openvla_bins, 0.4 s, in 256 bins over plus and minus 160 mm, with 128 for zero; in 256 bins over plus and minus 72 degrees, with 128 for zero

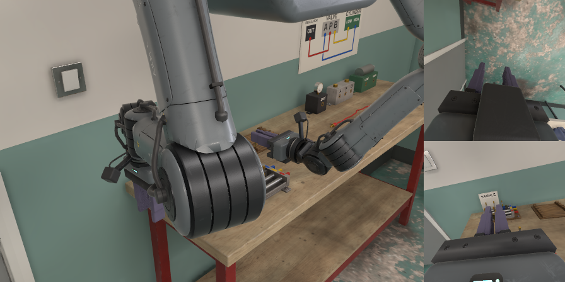R 132 -15 1091, -68 -27 68, 73 -32 61, 11. L -131 147 812, 3 90 44, 69 31 -66, 42. Base. Camera 692, -3 -90 -44

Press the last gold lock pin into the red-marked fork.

128 128 128 128 128 128 0 128 128 128 128 128 128 114 122 138 128
